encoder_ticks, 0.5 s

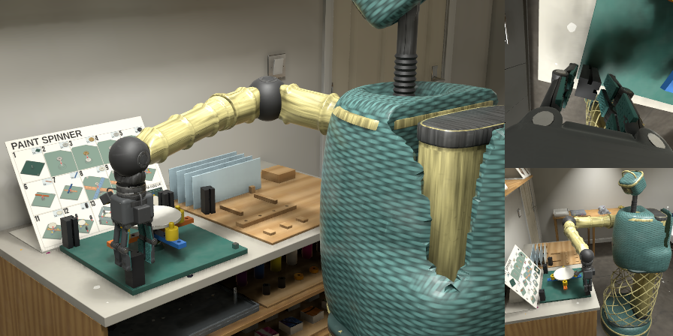R joints 97 -14 86 95 96 83 -76, 443 409 83, 0 1 -100, 9 -100 -1, 48. Torso joints 613. Base. Camera -879 1062 731, 77 -57 -29, -60 -80 -1
3156,1885,3028,3129,3144,2996,1178,48,613,0,0,2048

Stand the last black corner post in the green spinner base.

3178,1889,3055,3128,3168,3016,1174,48,613,0,0,2048
